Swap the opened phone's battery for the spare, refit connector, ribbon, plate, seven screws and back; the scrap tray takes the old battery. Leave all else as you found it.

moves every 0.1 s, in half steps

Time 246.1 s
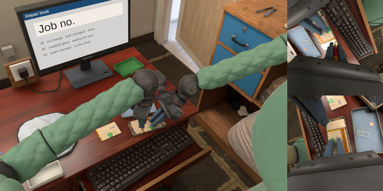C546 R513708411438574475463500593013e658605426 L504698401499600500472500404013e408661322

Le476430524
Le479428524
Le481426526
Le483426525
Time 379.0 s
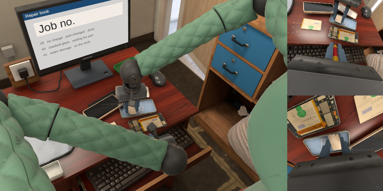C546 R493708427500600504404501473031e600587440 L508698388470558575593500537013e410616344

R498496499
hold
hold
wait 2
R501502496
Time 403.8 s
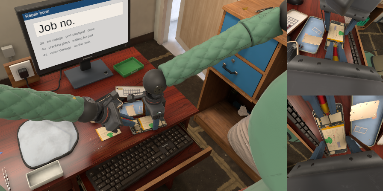C546 R514709415500600500465500593068e624599438 L495703409574561527534500406013e388588323

L503502500
L503500500
L506498500
hold
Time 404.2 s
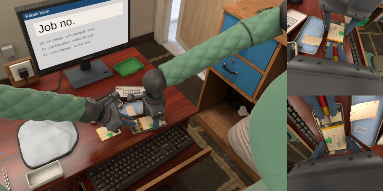C546 R514709415500600500465500593068e624599438 L496704409574562527534500406013e388589323

L503494500
hold
hold
hold
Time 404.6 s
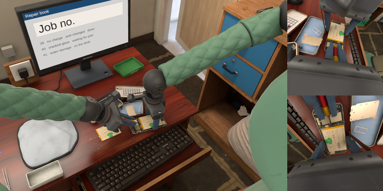C546 R514709415500600500464500593068e624599438 L496704409574562527534500406013e389588324

L503496497
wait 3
R500502497
R500496497500500500497
hold
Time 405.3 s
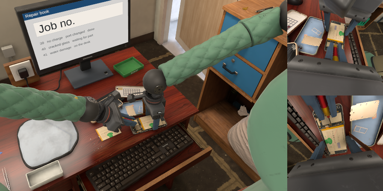C546 R514709415500600500465500593069e625598438 L496704409574562527534500406013e388588324

R500496497
R500496497500500500497
hold
R500498497500500500497
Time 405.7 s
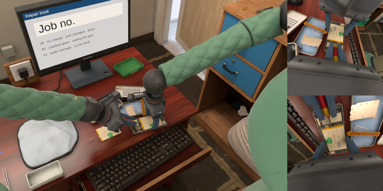C546 R514709415500600500465500593060e625598438 L496703409574561527534500406013e388588323

hold
R500498497501500498497
R500496497
R500496497500500500500
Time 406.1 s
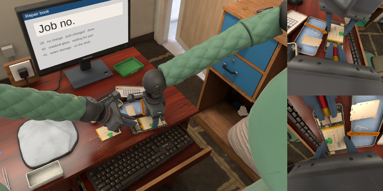C546 R514709415500600500465500593057e624598438 L496704409574561527534500406013e388588323

hold
hold
R503496500500502500512 L497496497
R504494501 L495494496
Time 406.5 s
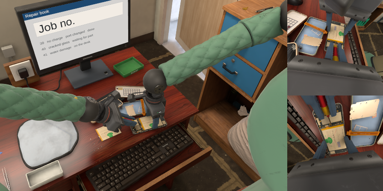C546 R514709415500600500465500594057e625598438 L496703409574561527534500406013e388588323

L494494495
L495496496
L497496497
hold
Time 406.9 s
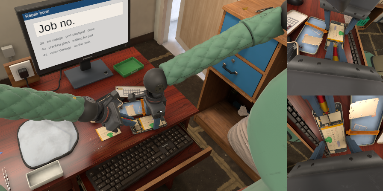C546 R514709415500600500465500594069e625598438 L495703409574561527534500406013e388588323

R500502497
R500504497
R500506497
R500506497 L500498497
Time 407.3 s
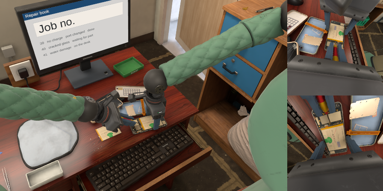C546 R514709415500600500465500594069e625599438 L495703408574561527534500406013e388588323

hold
hold
hold
L501500498
L503504500
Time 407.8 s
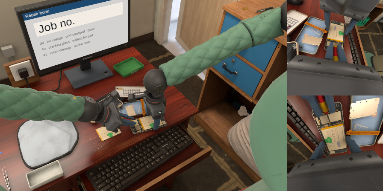C546 R514709415500600500465500594069e625599438 L495703408574561527534500406013e388588323

L503502500
L503500500
L506496500
L506496500
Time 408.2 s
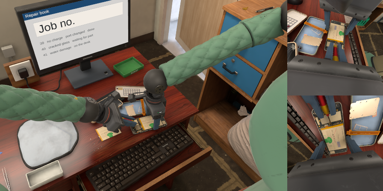C546 R514709415500600500465500594069e625599438 L496704409574561527534500406013e388589324

L504494498
R500506497 L504494498
hold
hold
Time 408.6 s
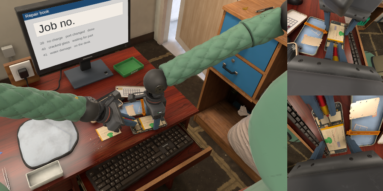C546 R514709415500600500465500594069e625599438 L496704409574562527535500406013e389588324

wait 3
L504496498
L504494498
L504492498
L504492498
L504492498
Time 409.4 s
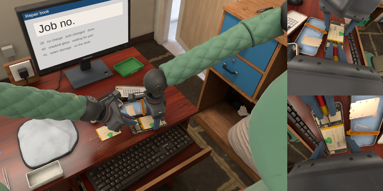C546 R514709415500600500465500594069e625599438 L497703409574562527535500406013e389587324

L503492500
L503492500
hold
L504494498
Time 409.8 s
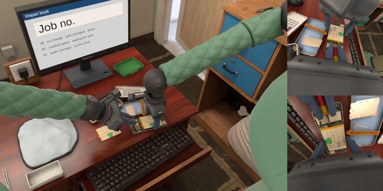C546 R514709415500600500465500594069e625599438 L497702409574562527534500406013e389587324

hold
hold
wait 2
R500504497500500500497
hold
